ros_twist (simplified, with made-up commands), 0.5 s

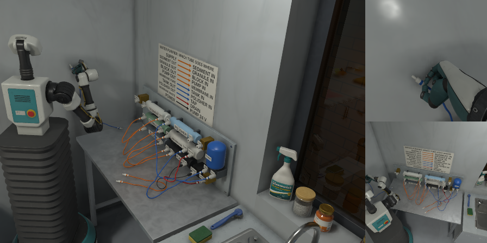R 443 -105 1280, 28 90 -34, 93 -17 33, 0, tips 18 33 108, 20 48 108, 7 45 63, -10 43 56, -22 42 51. Base. Camera -1692 -818 1970, 90 -2 -44, 0 -100 5

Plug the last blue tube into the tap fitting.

twist: {linear: {x: 0.000, y: 0.000, z: 0.000}, angular: {x: 0.00, y: 0.00, z: 0.00}}
gripper: {position: 0.000}
thumb: {thumb_x: 0.000, thumb_y: 0.000, thumb_z: 0.000}
index: {index_x: 0.000, index_y: -0.002, index_z: -0.002}
middle: {middle_x: 0.000, middle_y: 0.000, middle_z: 0.000}
ring: {ring_x: 0.000, ring_y: 0.000, ring_z: 0.000}
little: {little_x: 0.000, little_y: 0.000, little_z: 0.000}
cmd_vel: {linear: {x: 0.000, y: -0.001}, angular: {z: -0.001}}
